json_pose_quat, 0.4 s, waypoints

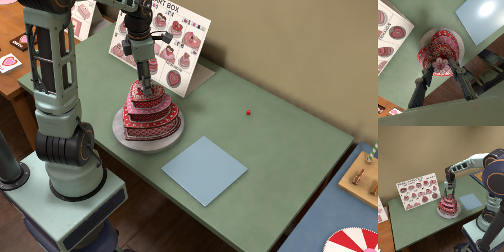R 393 111 205, 0 0 -100, -51 -86 0, 49. Base. Camera -253 -627 1074, 51 44 -74, 65 -76 -1
{"arm": {"position": [0.393, 0.111, 0.205], "rotation": [0.000, 0.964, -0.265, -0.002], "gripper": 0.049}, "base": [0.000, 0.000, 0.000]}

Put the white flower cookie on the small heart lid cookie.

{"arm": {"position": [0.393, 0.111, 0.199], "rotation": [0.003, 0.964, -0.265, 0.002], "gripper": 0.057}}
